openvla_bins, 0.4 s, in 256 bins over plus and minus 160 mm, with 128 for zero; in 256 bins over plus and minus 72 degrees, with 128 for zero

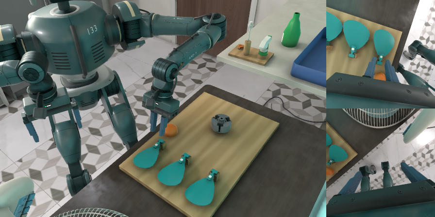R -299 61 818, 4 77 64, -90 30 -30, 110. L -18 70 944, -11 88 47, -81 -35 47, 26. Base. Camera 779, -4 -77 -64

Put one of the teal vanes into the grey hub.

128 128 128 128 128 128 255 127 142 141 128 130 131 59 128 128 128
